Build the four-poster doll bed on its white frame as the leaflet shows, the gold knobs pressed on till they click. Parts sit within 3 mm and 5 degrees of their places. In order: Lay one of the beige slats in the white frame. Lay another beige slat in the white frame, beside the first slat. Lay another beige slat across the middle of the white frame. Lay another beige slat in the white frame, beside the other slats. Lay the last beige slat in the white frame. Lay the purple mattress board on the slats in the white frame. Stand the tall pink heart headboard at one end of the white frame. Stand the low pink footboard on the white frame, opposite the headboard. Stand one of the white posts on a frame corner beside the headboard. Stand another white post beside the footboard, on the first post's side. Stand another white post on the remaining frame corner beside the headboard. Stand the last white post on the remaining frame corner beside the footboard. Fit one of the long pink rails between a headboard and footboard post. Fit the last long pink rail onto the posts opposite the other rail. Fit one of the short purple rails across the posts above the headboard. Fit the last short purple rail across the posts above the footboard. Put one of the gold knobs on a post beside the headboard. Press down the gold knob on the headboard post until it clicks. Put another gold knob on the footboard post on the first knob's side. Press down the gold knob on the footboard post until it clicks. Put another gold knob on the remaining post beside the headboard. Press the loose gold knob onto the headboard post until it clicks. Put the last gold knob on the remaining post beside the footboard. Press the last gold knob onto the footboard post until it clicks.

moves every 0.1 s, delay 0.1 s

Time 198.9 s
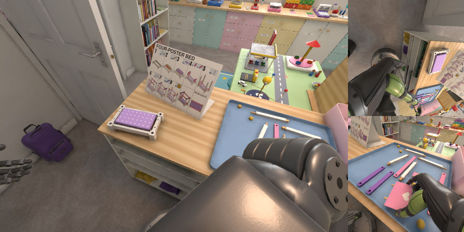C549 R625641285451586509519500598058t515497624i516595625m506545563r490543556l478542551e582600222 L389594296590517539521402494096t515512623i521394624m504394625r487393622l472396602e375532208 E463549

hold
R499498501
R499490501
R498481501e500497497
R494470503e499495495
R487464506501499500500
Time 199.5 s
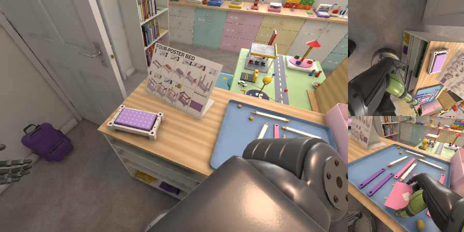C549 R625637285451586510519500598058t515497624i516595625m506545563r490543556l478542551e582598220 L389594296590517539521402494096t515512623i521394624m504394625r487393622l472396602e375532208 E463549

R475465511503496499500
R463471516506495499500
R455481520508493499500
R453490521510490499500
R454495520512488498500
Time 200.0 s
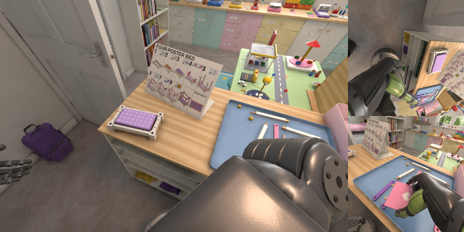C549 R607620293452587513509490599058t515497624i515595625m506545563r490543556l478542551e574600216 L389594296590517539521402494096t515512623i521394624m504394625r487393622l472396602e375532208 E463549

R457498519513487498500
R460498518513487498500t502512501i500487501
R463498516513487498500
R465499515513487498500
R466499515513487498500
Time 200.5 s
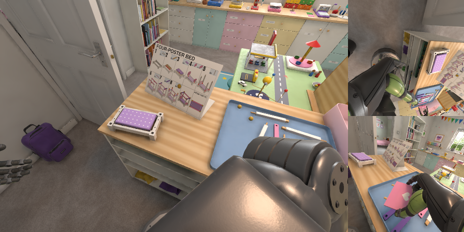C549 R586619302452585521487469594058t516497624i515595625m506545563r490543556l478542551e566607218 L389594296590517539521402494096t515512623i521394624m504394625r487393622l472396602e375532208 E463549

R466498515513486498500t499513501i500488501
R466498515513487498500
R466499515513487497500
R466499515513487497500
R466498515513487498500e496508509
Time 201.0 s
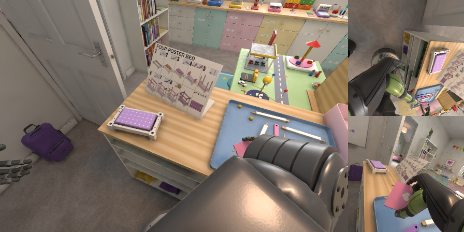C549 R567619310450582529463449578058t516497624i515595625m506545563r490543556l478542551e560615224 L389594296590517539521402494096t515512623i521394624m504394625r487393622l472396602e375532208 E463549

R466498515513487498500e504501503
R466498515513487497500e511497501
R466499515513487497500e514497502
R467499514513487498500e517498506
R467499515512487498500e519498509
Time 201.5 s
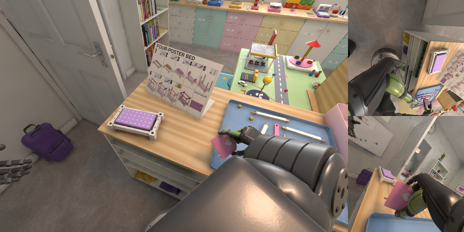C549 R546618320446576536441435548058t516497624i515595625m506545563r490543556l478542551e564616228 L389594296590517539521402494096t515512623i521394624m504394625r487393622l472396602e375532208 E463549

R467499515512487497500e522498514
R467499515513487497500e518502519
R466499515513487498500e518504523
R466498515513487498500e522502527
R467498515513487497500e525500531
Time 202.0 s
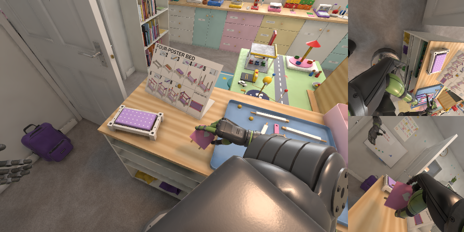C549 R527617328440570539430431516058t516497624i515595625m506545563r490543556l478542551e575616239 L389594296590517539521402494096t515512623i521394624m504394625r487393622l472396602e375532208 E463549

R467499515513487497500e518503536
R467499515513487498500e506509538
R467499515513487498500
R467498515513487497500t499513502i502488502
R467498515513487497500
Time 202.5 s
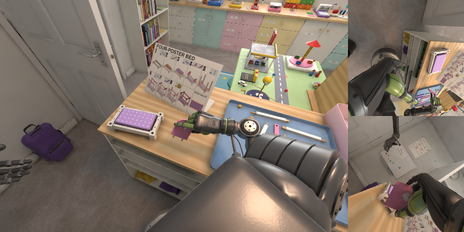C549 R509617336434564540427434484058t516497624i515595625m506545563r490543556l478542551e579619255 L389594296590517539521402494096t515512623i521394624m504394625r487393622l472396602e375532207 E463549

R467498516513488497500
R467498515513487497500
R467498515513487498500
R467498515513487498500
R467498514512487497500
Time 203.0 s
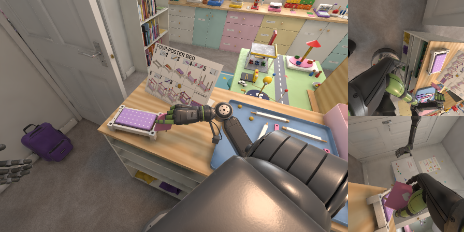C550 R488616346427557538432448448058t514497625i516595626m506545563r490543556l478542551e571623284 L389594296590517539521402494096t515512623i521394624m504394625r487393622l472396602e375532207 E463549

R468497515513487497500
R468498515513487497500
R467498515513487498500
R466497515513487498500t501513501i499488501
R466497515513488497500
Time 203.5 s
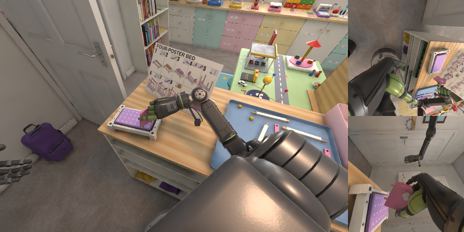C550 R471615353422553532445465424058t514497625i516595626m506545563r490543556l478542551e561620302 L389594295590517539521402494096t515512623i521394624m504394625r487393622l472396602e376532207 E463549

R465497516513488497500
R462497518512487497500
R457497520512488497500
R454498521511489498500
R454501520509491498500
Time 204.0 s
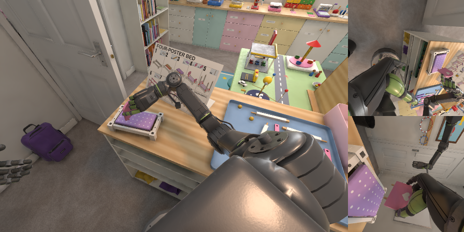C550 R447615364417550525466490406058t515497624i515595626m506545563r490543556l478542551e536608324 L389594295590517539521402494096t515512623i521394624m504394625r487393622l472396602e376532207 E463549

R455506520507493498500
R462514517505496499500
R472521512503498500500
R486522506
R496518502
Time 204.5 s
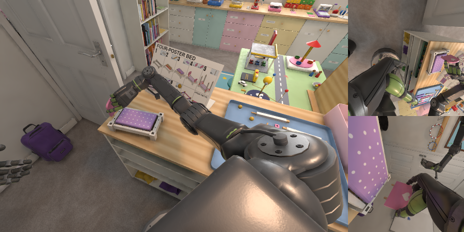C550 R427621373416550520476499403058t515497624i515595626m506545563r490543556l478542551e517596330 L390594295590517539521402494096t515512623i521394624m504394625r487393622l472396602e376531206 E463549

R501511500
hold
hold
hold
hold
hold
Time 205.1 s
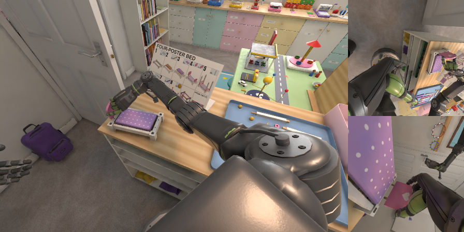C550 R426626374416550521476500403058t515497624i515595626m506545563r490543556l478542551e515595329 L389594295590517539521402494096t515512623i521394624m504394625r487393622l472396602e376531206 E463549

R503498498
hold
hold
hold
R502499500500501500500
R503499500500502500500
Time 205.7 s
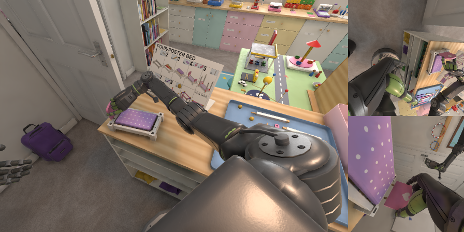C550 R426626373416550522475500403058t515497624i515595626m506545563r490543556l478542551e515596329 L389594295590517539521402494096t515512623i521394624m504394625r487393622l472396602e376531206 E463549

hold
R502500499
R501501499
R501502499
R501501500
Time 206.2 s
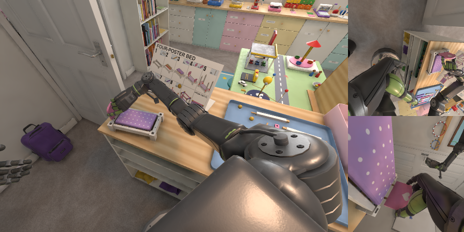C550 R426627374416550523474500404058t515497624i515595626m506545563r490543556l478542551e516596329 L389594295590517539521402494096t515512623i521394624m504394625r487393622l472396602e376531206 E463549

R502501499
R502501499
R502502499
hold
hold
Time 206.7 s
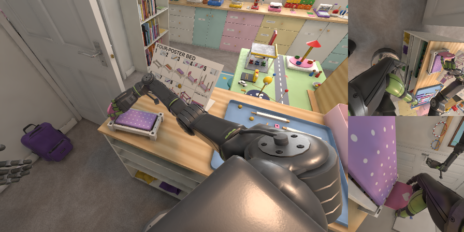C550 R427629374416550523474500404058t515497624i515595626m506545563r490543556l478542551e516596328 L389594295590517539521402494096t515512623i521394624m504394625r487393622l472396602e376531206 E463549

hold
R501500499
R501502499
R501503499
R501502499
R501501499
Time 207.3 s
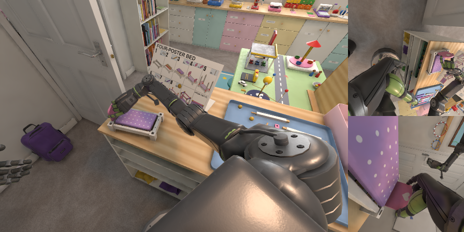C550 R426630374416550523474500404058t515497624i515595626m506545563r490543556l478542551e515596328 L389594295590517539521402494096t515512623i521394624m504394625r487393622l472396602e376531206 E463549

Rt500510501i500491501
Rt500503500i500497500
R502499499t500499500i500501500
Rt500497500i500503500
Rt500496500i500505500
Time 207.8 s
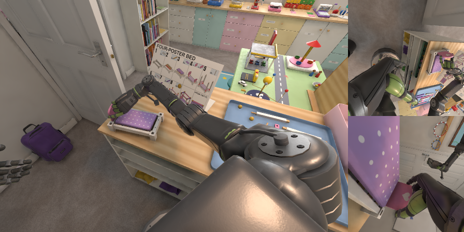C550 R426631374416550523474500404060t515495624i515597625m506545563r490543556l478542551e515596328 L389594295590517539521402494096t515512623i521394624m504394625r487393622l472396602e376531206 E463549

Rt500495499i500506499m500499505r500498504l501498503
Ri500504499m500498507r500499504l501497504
Rt500498500m500498508r500498507l500498504
Rm500500506l501498503
Rm500501504r500500504l501498503
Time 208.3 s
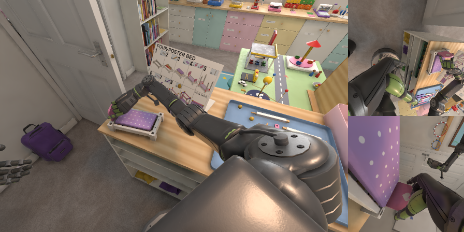C550 R426631374416550523474500404067t515490624i515601625m506543571r490540562l478540555e515596328 L389594295590517539521402494096t515512623i521394624m504394625r487393622l472396602e376531206 E463549

Rr500500502l501499503
Rm500500502r500500502
Rm500500501r500500502
Rl500500501
Rr500500501
R502498499l500501501 L502498501
R509496497 L505497506
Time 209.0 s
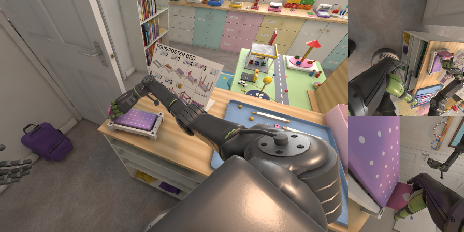C550 R427631374416550523474500404067t515490624i515601625m506543574r490540566l479538559e515596328 L389594295590517539521402494096t515512623i521394624m504394625r487393622l472396602e376531206 E463549

R519493495t500501500 L509496513500501500500
R531492492 L510496515
R539492489499501500500 L510496514500501501500
R546495486499503499500 L507497508
R550498485499504499500
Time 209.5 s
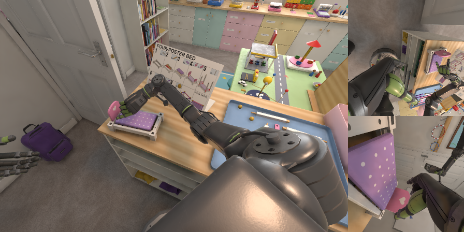C550 R441628370417551524472499404066t515491624i515601625m506543574r490540566l479539559e528605325 L393592302591518538521403494096t515512623i521394624m504394625r487393622l472396602e377531212 E463549

R552500484498506500500
R552501484497508500500
R551502484496510499500
R550502485496512498500
R550501485496513498500
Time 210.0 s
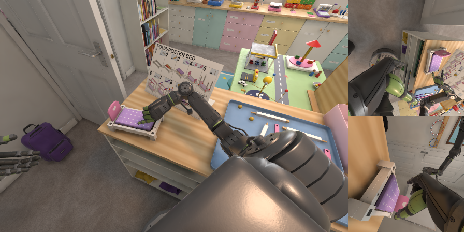C550 R469628362423554534457496410066t515491624i515601625m506543574r490540566l479539559e556615313 L393592302591518538521403494096t515512623i521394624m504394625r487393622l472396602e376531212 E463549

R551501484495514498500
R551502484495515498500
R550502484495515498500
R549501484495514498500
R549502485496514498500
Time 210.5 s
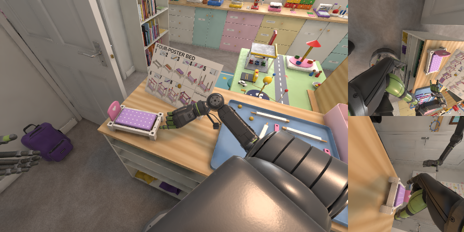C550 R497630354437561548434490426066t515491624i515601625m506543574r490540566l479539559e580616293 L393592302591518538521403494096t515512623i521394624m504394625r487393622l472396602e376531213 E463549

R550502485496515498500
R550502485495515498500
R550502484495514498500
R550502484495514498500
R550502485495515497500
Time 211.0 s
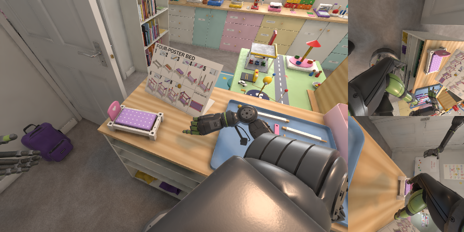C550 R525631346454567558416488447066t515491624i515601625m506543574r490540566l479539559e593611268 L393592302591518538521403494096t515512623i521394624m504394625r487393622l472396602e376531213 E463549

R549502486496515497500
R549502485496515498500
R550502485495515498500
R550502485495515498500
R549502486495514498500
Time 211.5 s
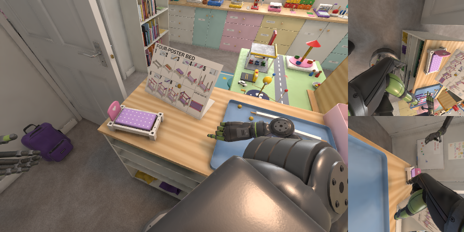C549 R556633337476575562403488477066t515491624i515601625m506543574r490540566l479539559e595603243 L393592302591518538521403494096t515512623i521394624m504394625r487393622l472396602e376531214 E463549

R550502487495514497500e492497477
R550502487495515497500e487503481
R550503486495515498500
R550502486495515498500
R549502487495515497500
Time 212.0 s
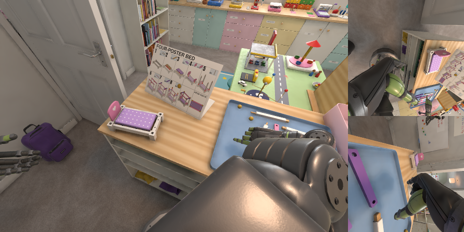C549 R582634330494581559400491503066t515491624i515601625m506543574r490540566l479539559e591602234 L393592302591518538521403494096t515512623i521394624m504394625r487393622l472396602e376531214 E463549

R550502487495515497500
R550502487496514497500e499497495
R550502487496513497500e497503500
R550502487496512498500e501501503
R550502487497510498500e503503508
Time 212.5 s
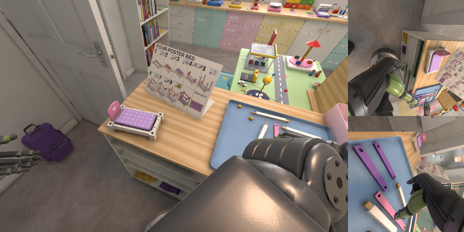C549 R610636322513585551404496529066t515491624i515601625m506543574r490540566l479539559e591599231 L393592302591518538521403494096t515512623i521394624m504394625r487393622l472396602e376531214 E463549

R550503487497508498500e507501511
R549505487498506499500e509500514
R545507488498504499500e510500517
R538509490499503499500e510499517
R526511494
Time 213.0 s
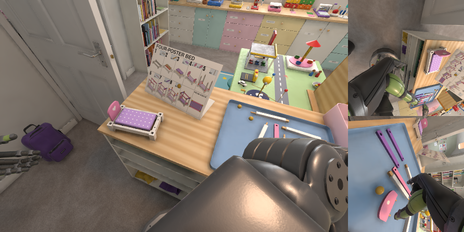C549 R637639315519587546409499541066t515491624i515601625m506543574r490540566l479539559e595599238 L393592302591518538522403494096t515512623i521394624m504394625r487393622l472396602e376531214 E463549

R514512496
R505508498
hold
hold
hold
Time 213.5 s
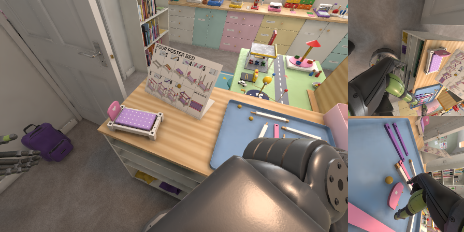C549 R643643313520586546409499542066t515491624i515601625m506543574r490540566l479539559e597599242 L393592302591518538522403494096t515512623i521394624m504394625r487393622l472396602e376531214 E463549

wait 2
R499499500 L499500501
R498500500
hold
R499499501
hold
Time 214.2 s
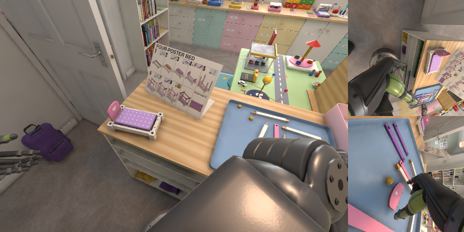C549 R642643313521587546409500542066t515491624i515601625m506543574r490540566l479539559e597599241 L393592303591518538522403494096t515512623i521394624m504394625r487393622l472396602e376531214 E463549

hold
R500502498
R500504497
R499507498
R499508499
R499509500
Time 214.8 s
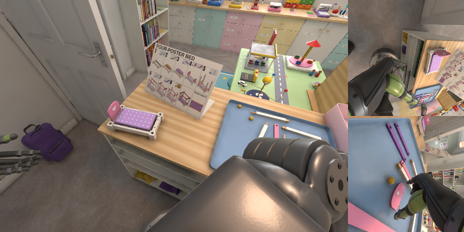C549 R642645313521587546409500542066t515491624i515601625m506543574r490540566l479539559e597600241 L393592303591518538522403494096t515512623i521394624m504394625r487393622l472396602e376531214 E463549

R499509500
R500508500
R500505500
R500502500
hold
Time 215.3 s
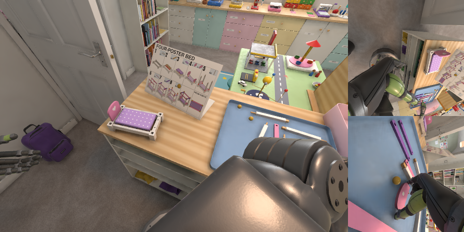C549 R642650313521586546409500542066t515491624i515601625m506543574r490540566l479539559e596601243 L393592303591518538522403494096t515512623i521394624m504394625r487393622l472396602e376531214 E463549

hold
hold
R499500500
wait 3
R500501500
hold
hold
R499501500i500503499
Rt501507501i500497500
Ri500496500
Rt501508501
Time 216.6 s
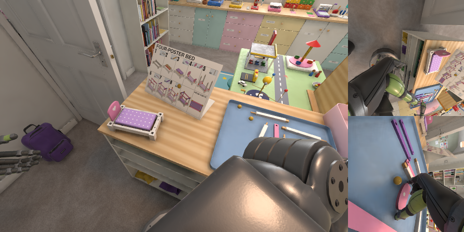C549 R642651313521586546409500542064t514492624i514599626m506543574r490540566l479539559e596601243 L393592303591518538521403494096t515512623i521394624m504394625r487393622l472396602e376531214 E463549

R500502500t502507500
Rt502505501i501501500
Rt502510502i501497501m500500498r500500498l500500498
Rt502513503i501491502m500500497r500500497l501500497
Rm500500497
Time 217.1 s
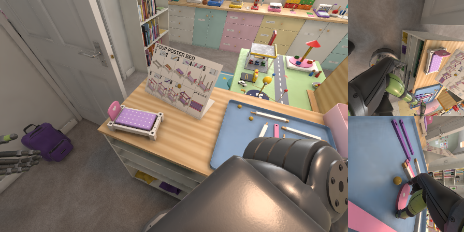C549 R642650313521586546409500542060t513496624i514598626m506543573r490540565l478539558e596601243 L393593303591518538521403494096t515512623i521394624m504394625r487393622l472396602e376531214 E463549

Rt503512502i501490502m500500497r500500497l501501497
R500499500m500500497r500500497
R500496500m500500497l500500498
R499491501m500500497r500500497l500500498
R497485501
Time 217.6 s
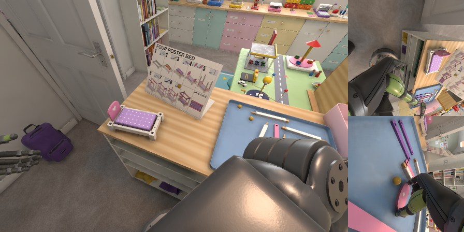C549 R642649313521587546409500542058t515497625i515597626m506544568r490540561l479540555e596601242 L393592303591518538522403494096t515512623i521394624m504394625r487393622l472396602e376531214 E463549

R491475502499501500500t499510501m500500497r500501497l500501498
R482467505499502501500
R469468509499503504500m500500497r500501498l500501498
R459475512497504507500
R453485515496506510500
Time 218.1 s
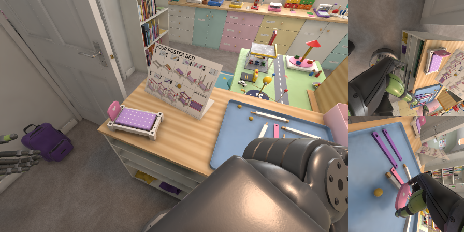C549 R632636316519588543411497545058t514497625i515597626m506544564r490541557l478541552e594600237 L393592303591518538522403494096t515512623i521394624m504394625r487393622l472396602e376531214 E463549

R452492515495508512500m500501499r500501499l500501499
R453496515494509513500
R456497514494510514500
R458497513493510515500
R459497513493510515500
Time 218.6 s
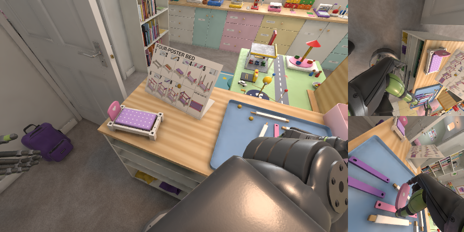C549 R606632323503595531422483560058t514497625i515597626m506545563r490542556l478542551e589604235 L393592303591518538522403494096t515512623i521394624m504394625r487393622l472396602e376531214 E463549

R459497513494510514500
R460498513494510514500
R459498512493510514500
R459497512493510514500
R459497512494510514500
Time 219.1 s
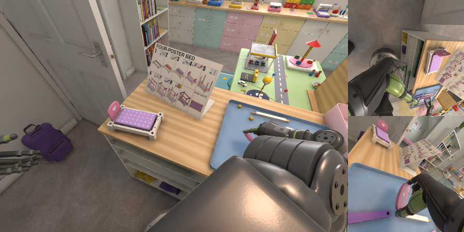C549 R583632330482596520441474576058t514497625i515597626m506545563r490542556l478542551e584610237 L393593303591518538521403494096t515512623i521394624m504394625r487393622l472396602e376531214 E463549

R459498513494510514500
R459498513494510514500
R459498512494511514500
R460498512493511514500
R460498512493510514500e476516509
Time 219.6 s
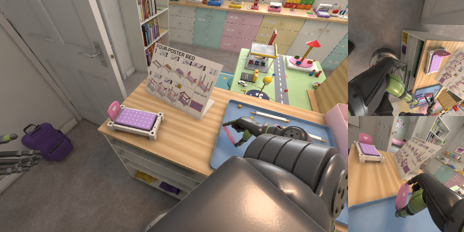C549 R559631337461591514465471589058t514497625i515597626m506545563r490542556l478542551e576617240 L393593303591518538521403494096t515512623i521394624m504394625r487393622l472396602e376531214 E463549

R459498512494510515500e474515508
R459499512494510514500e486507503
R460499511494510514500e500500500
R460499511494510514500e505499501
R460499511493510514500e504500504
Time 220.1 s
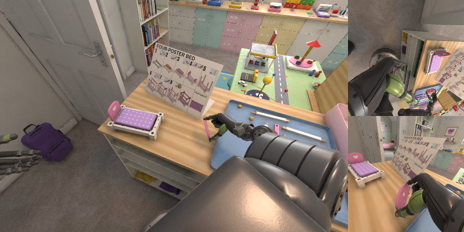C549 R536630344440579513490476597058t514497625i515597626m506545563r490542556l478542551e568622243 L393593303591518538521403494096t515512623i521394624m504394625r487393622l472396602e376531214 E463549

R459499511493510514500e499502507
R459499511494510514500e494505508
R459498511494511514500e489508510
R456498512494510514500e482510512
R453499512494509513500e474512514
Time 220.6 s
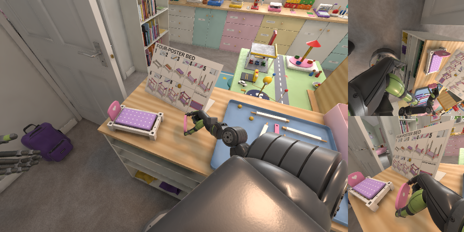C549 R509629352422560518515490598058t514497625i515597626m506545563r490542556l478542551e564625249 L393592303591518538521403494096t515512623i521394624m504394625r487393622l472396602e376531214 E463549

R452499513495508511500e472511517
R452499513496507508500e472510519
R456501512497505505500e476508520
R462503510499502503500e482506520
R474506507e492503515
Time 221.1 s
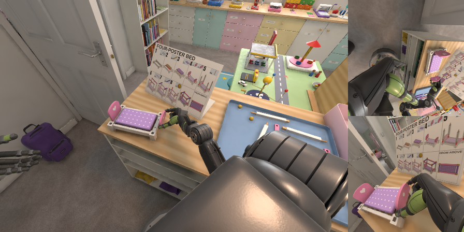C550 R486629358417551522526500597058t514497625i515597626m506545563r490542556l478542551e553629257 L393593302591517538521402494096t515512623i521394624m504394625r487393622l472396602e377531214 E463549

R485507504e499501511
R494505501e502500506
Re501500502
hold
R501499500
hold
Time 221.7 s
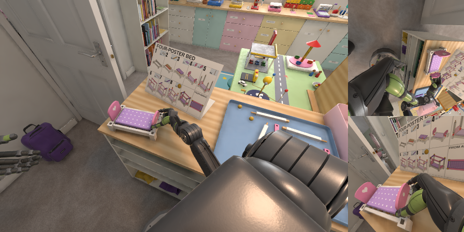C550 R480632360416550522526499597058t514497625i515597626m506545563r490542556l478542551e551630262 L393592302591518538521403494096t515512623i521394624m504394625r487393622l472396602e377531213 E463549

R502500500500501501500e503500501
R502501500e506499502
R502502500e507499503
Re507499504
R502502500e507499504
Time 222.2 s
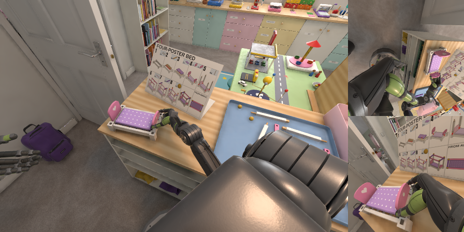C550 R480633360416549523526500596058t514497625i515597626m506545563r490542556l478542551e553630263 L393593302591518538521403494096t515512623i521394624m504394625r487393622l472396602e377531213 E463549

R501502499t501510501i500490502r499501499e507499503
R501502499e507499504
R501502500e506499504
R501502500e506499504
R501503499e506498504
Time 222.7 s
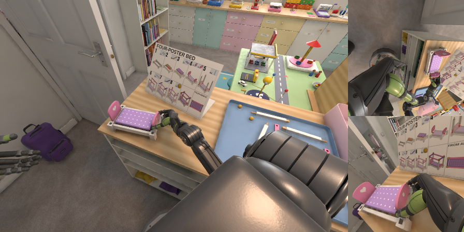C550 R480634360416549523526500596059t515497625i515596627m506545563r490543556l478542550e558629265 L393592302591517538521403494096t515512623i521394624m504394625r487393622l472396602e376531213 E463549

Re504499502
hold
hold
hold
hold
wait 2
